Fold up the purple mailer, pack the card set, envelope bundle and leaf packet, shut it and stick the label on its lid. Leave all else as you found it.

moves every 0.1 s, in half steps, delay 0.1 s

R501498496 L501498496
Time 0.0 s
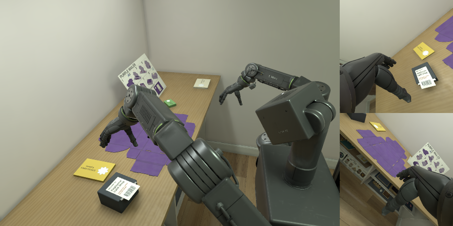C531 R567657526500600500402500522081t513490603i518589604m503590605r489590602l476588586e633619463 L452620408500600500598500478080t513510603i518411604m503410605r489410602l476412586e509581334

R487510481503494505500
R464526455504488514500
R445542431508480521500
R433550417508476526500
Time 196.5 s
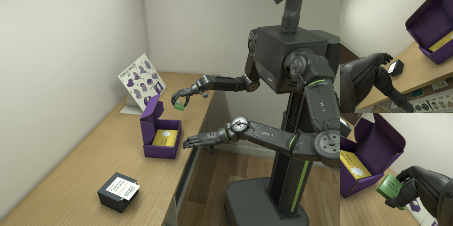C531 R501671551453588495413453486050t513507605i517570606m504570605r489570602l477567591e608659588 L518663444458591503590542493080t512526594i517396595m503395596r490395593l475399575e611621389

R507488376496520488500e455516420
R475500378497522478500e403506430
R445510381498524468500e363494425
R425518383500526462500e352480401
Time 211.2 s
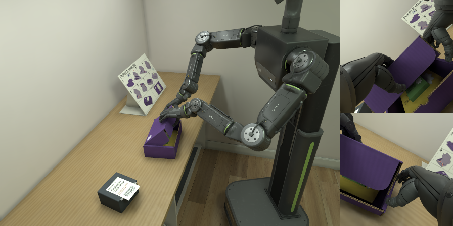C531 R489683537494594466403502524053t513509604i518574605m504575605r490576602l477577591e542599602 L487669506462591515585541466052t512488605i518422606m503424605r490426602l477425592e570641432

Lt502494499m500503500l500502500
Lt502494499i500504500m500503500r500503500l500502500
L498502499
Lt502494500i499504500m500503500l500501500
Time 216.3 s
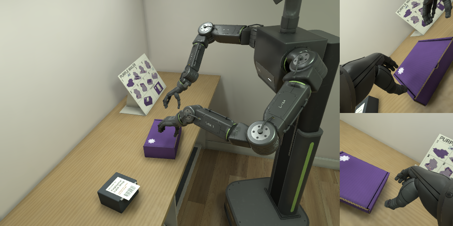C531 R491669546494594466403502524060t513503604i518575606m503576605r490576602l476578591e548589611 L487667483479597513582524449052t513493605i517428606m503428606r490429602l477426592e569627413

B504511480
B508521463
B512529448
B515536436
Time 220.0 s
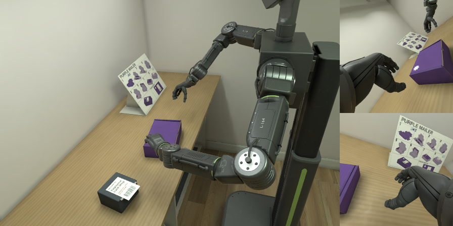C531 R501669566481594472421502561060t513503604i518575606m503576605r490576602l476578591e580589603 L473664452469580551536560428038t513486604i517435605m503435605r490434602l477432592e553623373

L496544360522464516500t500499500i500501500m500501500r500501500l500501500e600596548
L500540365519460513500l499501500
L505532371518458510500e575566548
L512518375515456507500e571550540
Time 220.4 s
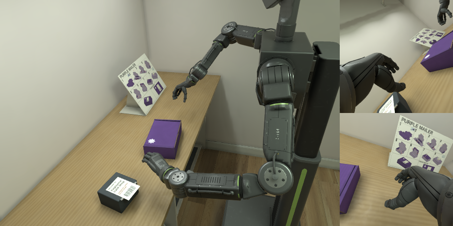C531 R501669566481594472421502561060t513503604i518575606m503576605r490576602l476578591e580589603 L471670429452570554540572443037t512485604i517436605m503436605r490435602l477434592e570638379

L520506380515456507500e571536534
L528494383511454504500
L533486389509454503500
L528486415508464503500
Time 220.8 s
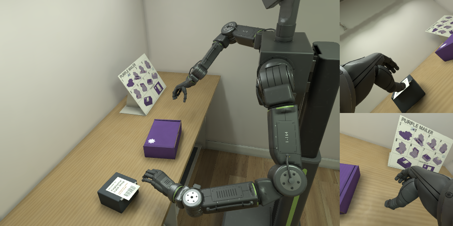C531 R501669566481594472421502561060t513503604i518575606m503576605r490576602l476578591e580589603 L473671410438563546549577460037t513485604i517436605m503436605r490435602l477434592e581644384

L519490447
L511496478502490501500
hold
hold
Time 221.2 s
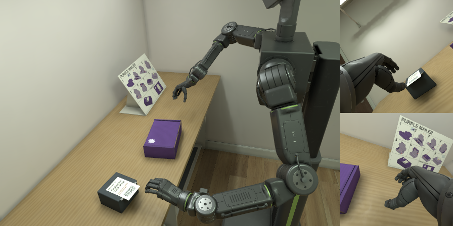C531 R501669566481594472421502561060t513503604i518575606m503576605r490576602l476578591e580589603 L476669399431561538553579470037t513485604i517436605m503436605r490435602l477434592e588645385

hold
L475530513504500508500t500499500m500501500r500502500l500502500
L447560527508498515500t501492499i500504499m500503499r500503500l500503500
L426578541510498520500t500498500i500502500m500502500r500502500l500502500
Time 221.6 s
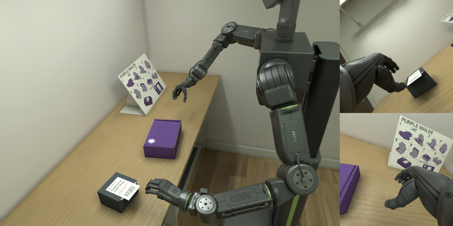C531 R501669566481594472421502561060t513503604i518575606m503576605r490576602l476578591e580589603 L475670399430561537553579471036t513485604i517436605m503436605r490436602l477434592e588646386

L419576547511498518500t500494499i500504500m500502500r500502500l500502500
L426554545508500513500t501485496i500508499m500505499
L434534541t500499500i501500500m500501500r500502500l500502500
L442518536t500497500i500502500m500502500
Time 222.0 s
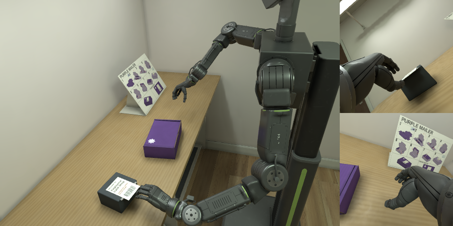C531 R501670566481594472421502561060t513503604i518575606m503576605r490576602l476578591e580589603 L463682405424551540545586476023t513476603i517442605m503440605r490439602l477437592e571654400

L448508529t499508502i500497501m500499501
L464504520
L480500510
hold
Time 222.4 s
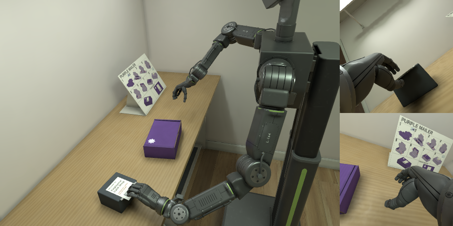C531 R501669566481594472421502561060t513503604i518575606m503576605r490576602l476578591e580589603 L454684411424550541544587476025t513479604i518441605m503440605r490440602l477438592e561654405

hold
hold
hold
hold
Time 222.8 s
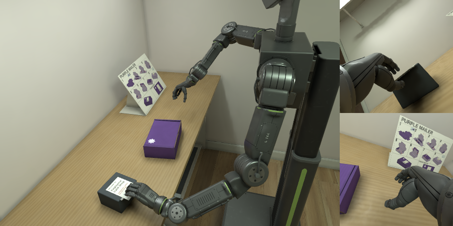C531 R501669566481594472421502561060t513503604i518575606m503576605r490576602l476578591e580589603 L453684411424550541544587476027t512480604i518440605m503440606r490440602l477438592e560654405

hold
L501498503
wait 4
Lt500495500i500506500m500506500r500504500l500505500
hold
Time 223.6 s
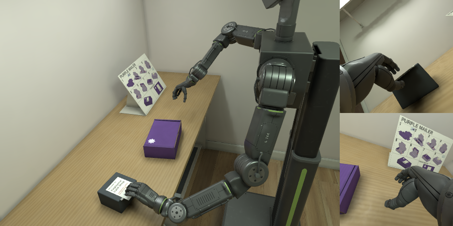C531 R501669566481594472421502561060t513503604i518575606m503576605r490576602l476578591e580589603 L453684411424550541544586476027t512480604i518440605m503440606r490440602l477438592e560654405

Lt500495500i500506500m500506500r500504500l500505500
Lt500496500i500506500m500506500r500504500l500506500
Lt500497500i500506500m500506500r500504500l500506500
Lt500496500i500506499m500506499r500504500l500506500
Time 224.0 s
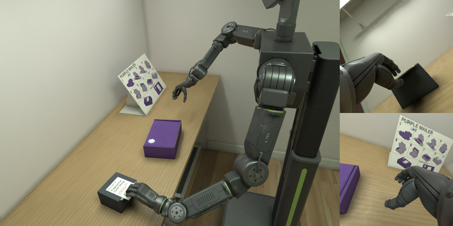C531 R501669566481594472421502561060t513503604i518575606m503576605r490576602l476578591e580589603 L453684411424550541544586476014t512475604i518448606m503448606r490445602l477445592e560654405

Lt500496500i500506499m500506499r500504500l500506500
Lt500496500i500505500m500505500r500504500l500506500
Lt500496500i500504500m500505500r500504500l500505500
Lt500496500i500504500r500505500
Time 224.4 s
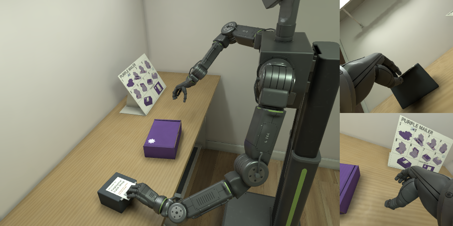C531 R501669566481594472421502561060t513503604i518575606m503576605r490576602l476578591e580589603 L453684411424550541544586476003t513470604i518455605m503455605r490450602l476453592e560654405

Lt500494500i500501500m500500499r500505500
Lt501490497i500505498m501503498r500507500l500504500
Lt503474487i499514493m501508496r500507500l500505500
Lt506461473i498521487m501513493
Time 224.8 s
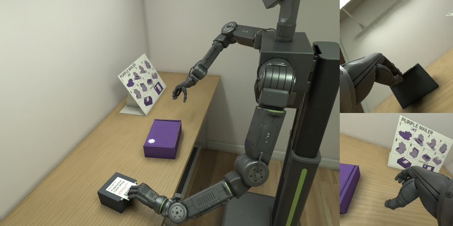C531 R501669566481594472421502561060t513503604i518575606m503576605r490576602l476578591e580589603 L453684411424550541544587476000t513469605i518457606m503456605r490457602l476456592e560654405

Lt507458469i499523485m501514492r501506497
Lt507460471r502508496
Lt507462472
hold
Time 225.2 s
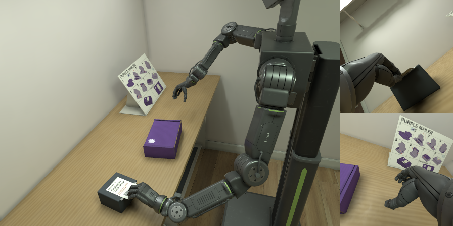C531 R501669567481594472421502561060t513503604i518575606m503576605r490576602l476578591e580589603 L453683411423549541543587476000t512466603i517458605m503457605r489459603l477461592e560654405

Lt507462473i498523486r501508496
hold
L503504499
L503496499
L505486497r503509495
L508472496
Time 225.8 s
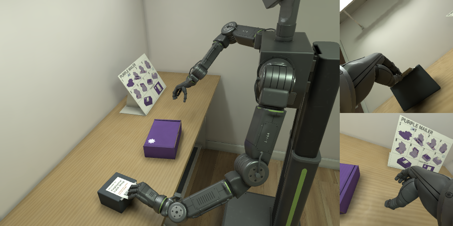C531 R501670567481594472421502561060t513503604i518575606m503576605r490576602l476578591e580589603 L453683411423549541543587476000t512466603i517458605m503457605r489459603l477461592e560654405

L510460495e528498478
L517446493r500507496e535496470
L520438492i498524485m501511493r500504497e537492466
L524430491e542490463
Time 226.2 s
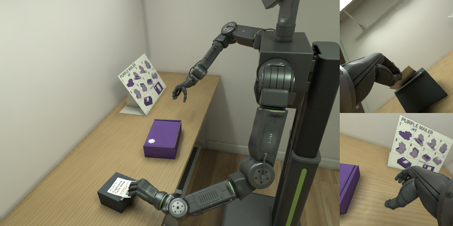C531 R501669566481594472421502561060t513503604i518575606m503576605r490576602l476578591e580589603 L454677410424550541544586476000t514462602i518456605m503458605r491464599l477461592e564654402

L527424488t505468478i497527483m501514492r500500501e545484458
L532418485m500515491r500499501e549482455
L533420483e545478454
L527440488e532482468
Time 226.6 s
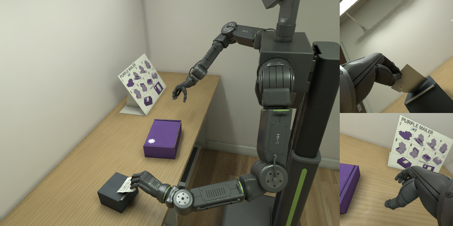C531 R501670566481594472421502561060t513503604i518575606m503576605r490576602l476578591e580589603 L458665408424551540545586476000t514462602i518456606m504457605r491464600l477461592e572652396

Le516490482
L506486500
Lt504469478
hold
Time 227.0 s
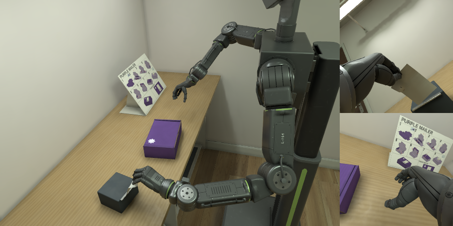C531 R501669566481594472421502561060t513503604i518575606m503576605r490576602l476578591e580589603 L461659407424550541544586476000t514462602i518456606m504457605r491464600l477461592e576650391

hold
R469482486503486499500t500502500m500499500r500498500l500498501e477492488 L505492542501500504500
R436466470506470496500t500511500i500495500m500497500r500496500l500496501e451482475 L508486585503498509500
R406452459506458494500t500503500i500496500m500496500 L510482623504498512500
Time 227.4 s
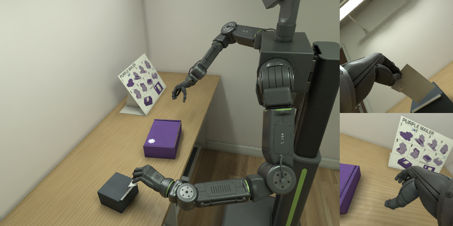C531 R499668566482594472419502559058t513504605i518575606m503575605r490575602l476577591e580589603 L461659410423549541543587476000t514462602i518456606m504457605r491464600l477461592e576650392

R395448453506454494500t500511500i500494500m500496500r500496500l500496500 L512480637504498512500t503469479i497528482
R394446452508454494500t500499500i500499500m500498500r500498500l500498500e420466442 L515478640503498509500e514530559
R396446451508452496500t500506500i500497500m500498500r500496500l500496500e425478440 L522478638502498507500e515524556
R411452452509452497500t501517497i500490499m500494499e433488440 L528480638501496504500e515520549
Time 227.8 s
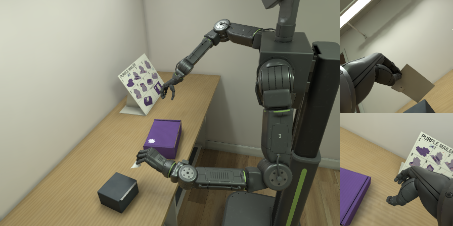C531 R483661558493596472407504537046t513512605i518570606m504571605r490571602l477572592e568583596 L462656431420544540539590479000t514462602i518456606m504457605r491464600l477461592e579656401

R428462455509452499500t500502500i500496500m500495500r500496500l500496500 L535480638502494501500
R455478458511452499500t500498500i500497500m500495500r500495500l500496500 L539482637501492498500
R478494463510452501500t499500500i500498500m500500501r500494500l500495500 L543484636500488494500t503470480m501516490
R495514471512452502500t501514497i500492499m500498500l500496500 L546488635498484493500
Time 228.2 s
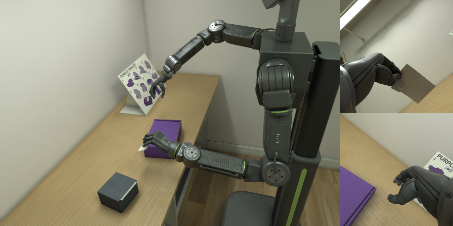C531 R472656551502597477401505511035t513517604i518564605m504565605r490565602l477566592e558581587 L467653453418544537539590481000t514462602i518456606m504457605r491464600l477461592e582659409

R504532482512454502500t500502500i500496500m500495500r500496500l500497500 L548492636498480493500e513518570
R504552495511454504500t500497501l500498500 L545498637498476493500e518522599
R502566507511454504500t499495501i500500501m500495500r500497500l500497500 L543506638500474494500e516520613
R503572511511452504500t500505499i500496499m500499499 L538512639499476496500e497514600
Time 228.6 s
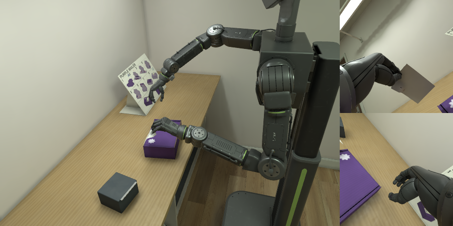C531 R472661549506599484401504486026t513521604i518559605m504561605r490560602l477562592e556586585 L474653474416548527545588485000t514462602i518456606m503458605r491464600l477461592e584662418

R506570508511452504500t501512497i500493498m500498499 L534518640499480497500e475508576
R512554496511452504500t500499500i500499500m500499500 L531524637501486498500e450502555
R519536481511452506500t500502500i500498500m500498500 L528528633501490498500e432498545
R528514465511452506500t499493502i500503501m500499501 L525528622500494500500t503470481i497528481m502515490e427496541
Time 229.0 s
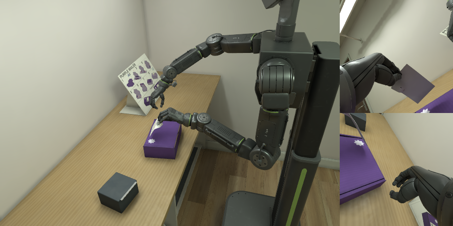C531 R472672550508599492408504461018t513526603i518555605m504559605r490559602l477560592e556598583 L479656497415550517549587490000t514462602i518456606m503458605r491464600l477461592e582663433

R535496452509452505500 L522524604498496499500e432494541
R542480444509452505500 L515516568e452494531
R543470439509452505500 L510508535e473496518
R547466433507452504500i500501500 Le487498506
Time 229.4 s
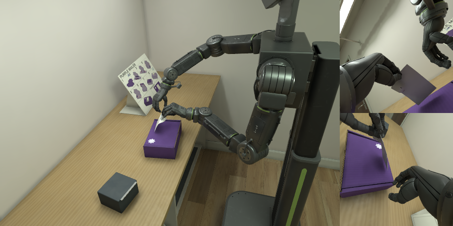C531 R477672544506600499421504438024t512521604i518557605m504558605r490559602l477560592e556600584 L482660512414550514549587491000t513463602i518457605m503457605r491464600l477461592e572663439

R547468435507454504500 L502500501
R535474452506466502500 L501500498500500500500
hold
hold
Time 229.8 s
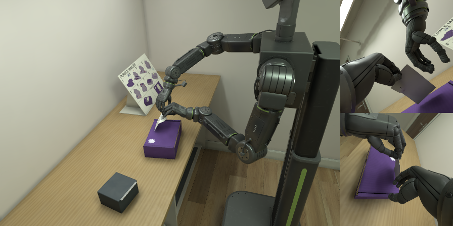C531 R484667535503600504438505422024t512521605i518558605m504558605r490559602l477560592e557597585 L482660513415550514549587491000t513463602i518457605m503457605r491464600l477461592e571662440

hold
hold
L507518498
L511540497t502470481m501516489
L518556496
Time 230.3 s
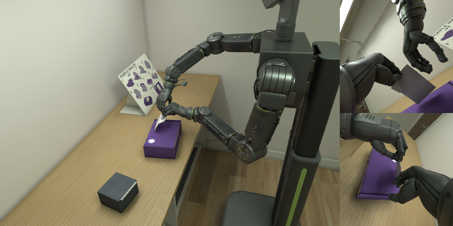C531 R484667534503600504439506421024t512521605i518558605m504558605r490559602l477560592e557596585 L482660513414550514549587491000t513463602i518457605m503457605r491464600l477461592e571662440

R498500493 L521560494
R484506472 L523556495
R467514447 L525552494i497527482
R449522420e449524420 L525548494
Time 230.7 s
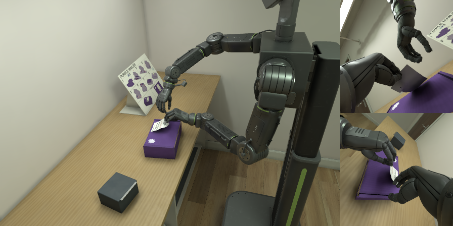C531 R483667533503600504439506421024t512521605i518558605m504558605r490559602l477560592e556597584 L485669513414550514549587491000t513463603i518457605m504458605r491464600l477461592e572663438

R442528407e442530401 L523542493
R453538419e454534409 L516530495
R473548441e473538430 L511518497
R494556468e489540456
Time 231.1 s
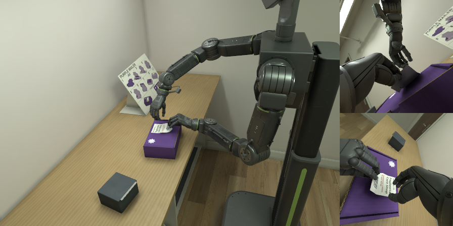C531 R475671521504600504439506421024t512521605i518558605m504558605r490559602l477560592e548601570 L488676512414549514549587491000t513463603i518457605m504457605r491464600l477461592e573663437

R505560485e500540475 L503508499501500498500
R506554494e502536482 Lt504470481i497527482m501519488r500501499
R503544497e503530484
R501528496e504518489
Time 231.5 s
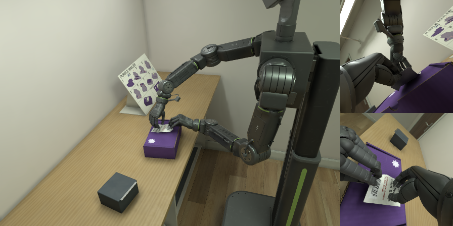C531 R474680517504600504439506421024t512521605i518558605m504558605r490559602l477560592e546607565 L489677513414549515548587491000t512463603i518457605m504456606r491463600l477461592e573663437

Rt501500500
R503514499500500500500
hold
hold
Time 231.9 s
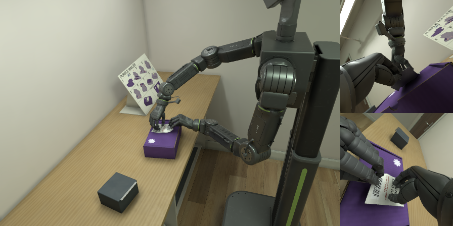C531 R474682517503600504439505421024t512520604i518557605m504557605r490559602l477560592e546608563 L489677513414549515548587491000t512463603i518457605m503456606r491464599l477461592e573663438

Rt502501500i500502501 L499500497500500500500
Rm499501500
Rt502502500
L499502497
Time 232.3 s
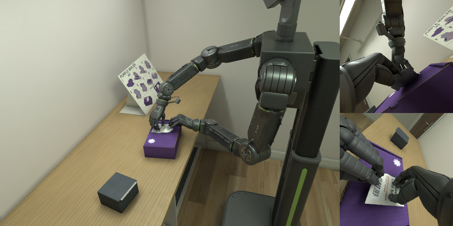C531 R474682517503600504439505421025t512520604i518557605m503557605r490559602l477560592e546608563 L489677513414549515548587491000t512463603i518458605m503456606r491464599l477461592e573663438

Ri500503500 L501500498
Rt502503500m501500500
hold
Ri500503501 Li497526482
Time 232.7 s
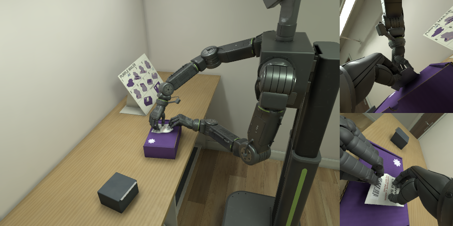C531 R474682517503600504439505421025t512520604i518557605m503558605r490559602l477560592e546608563 L489677513414549515548587491000t512463603i518458605m503456605r491464599l477461592e573663438

R504514499t502503501 L501500498500500500500t504470480i497525482
Rt502504501 Li497526483r500502499
Li498525483
hold
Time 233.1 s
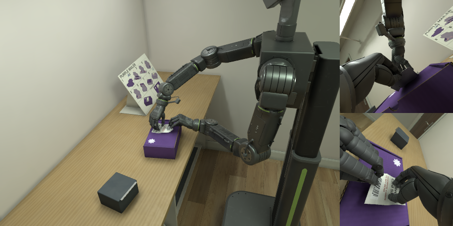C531 R474682517503600504439506421025t512520605i518558605m504558605r490559602l477560592e546608563 L489677513414549515548587491000t512464603i518458604m503457605r491464599l477461592e573663438

Rt503503499 L499500497t503475485i498520488m501515491
Ri500502500 L499502497t500491495i500507497m500506497r500501500
L497504495501500498500t499503499i501497501m500499500r500499500
Lt499504500i501496501r500498500l500498500
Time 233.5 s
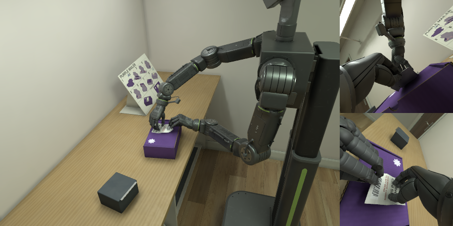C531 R474682517503600504439506421025t512520605i518558605m504558605r490559602l477560592e546608563 L489677513414549515548587491000t512464602i518458605m503456605r490464599l477461592e573663438

Rt503504500i500501501 Lt499504500m500498500r500497500l500497500
Rm499500501 Li500497500r500497500
Lt499506501i500497499m500497499r500496500l499496500
Lt499509502i500495500m500494499r499491502l500492500
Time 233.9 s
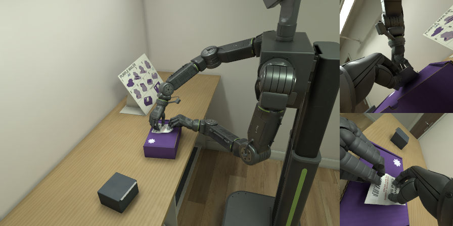C531 R474682517503600504439505421025t512520605i518558606m504557605r490559602l477560592e546608563 L489677512414549515549587491000t513465601i519454605m503453606r490461599l477458592e573663437

Rt503505499m500501500 L501500498t499511503i500495500r499490502l500490500
L505496497i499495500m500495500r499489502l500491500
L514496496i499496500m500497500r500492501l500493500
Rt501500500m500502501 L527496494t501502501i499496500m500496500r500493501l500494500
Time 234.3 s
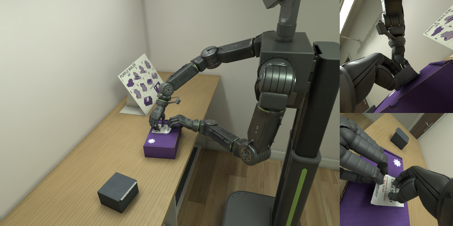C531 R474682516503600504439505421020t514524604i518557605m503557605r490559602l477560592e547609564 L489677512414550515549587491015t512475604i518448605m503447605r489450601l477448592e573663437

Rt498497501 L540496492
Ri500504501m500503501 L548492488t500504500i500495500m500495500r500495500l500494500
R504508501t498497500 L552488481t500502500i500498500m500499500r500498500l500497500
R504500501 L551472460t500507500i500493500m500494500r500493500l500493500
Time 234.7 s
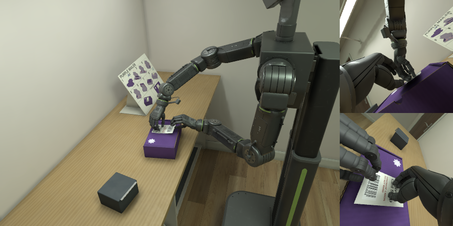C531 R474682516503600503439504421022t514522605i518557605m503557605r490559602l477560592e547609564 L494676511415550515549587491022t513478605i517443605m503443605r489443602l477441592e577663435

R506490502m501503501 L547458433t500502500i500498500m500498500r500498500l500498500
R515484499i500504500 L528452404t500507500i500494500m500494500r500494500l500494500e536490409
R529482495 L505454384t500502500i500499500m500499500r500499500l500499500e522482396
R547486490i500499499m500499499 L484458370t500507500i500494500m500494500r500493500l500494500e505476388
